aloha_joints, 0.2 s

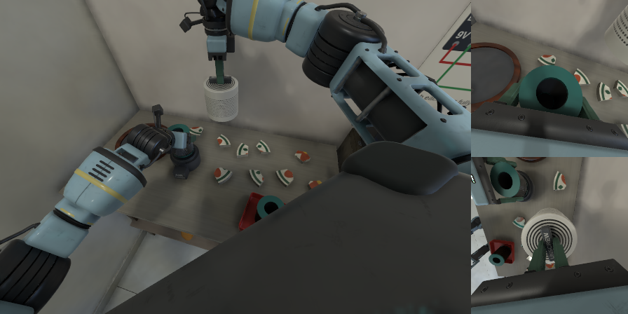R joints 120 25 -85 49 -91 101 -36, 651 -267 1070, 0 0 -100, 87 -50 0, 15. L joints 82 3 -68 68 -145 49 25, 658 -98 890, 60 -46 -66, -62 -79 -1, 82. Torso joints 444. Base. Head -30 51. Camera 159 -38 1350, 54 -31 -78, -50 -87 0
[1.423, 0.051, -1.181, 1.178, -2.539, 0.857, 0.439, 0.75, 2.086, 0.430, -1.475, 0.852, -1.582, 1.761, -0.623, 0.14, 0.444, 0.000, 0.000, 0.000, -0.521, 0.894]

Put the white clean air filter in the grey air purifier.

[1.421, 0.051, -1.181, 1.177, -2.539, 0.855, 0.440, 0.66, 2.087, 0.431, -1.475, 0.853, -1.582, 1.762, -0.622, 0.00, 0.444, 0.000, 0.000, 0.000, -0.520, 0.894]
